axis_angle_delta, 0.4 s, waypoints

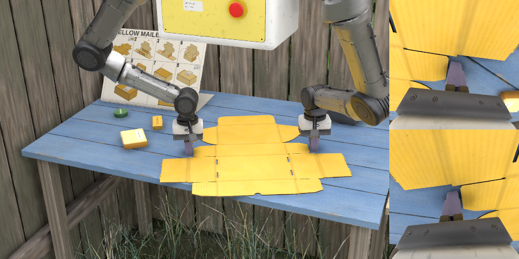R 376 -120 12, 0 0 -100, -45 89 -1, 0. L 194 241 12, 0 0 -100, -45 89 0, 0. Base. Camera -1207 -564 871, 79 44 -44, 47 -88 -5

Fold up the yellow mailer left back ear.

right position: -0.5 1.0 0.4; rotation: 0.68 0.71 0.21 0.3
left position: 0.4 -0.8 0.4; rotation: -0.42 -0.88 0.21 0.2; gripper: 0.0
base: 0.0 0.0 0.0
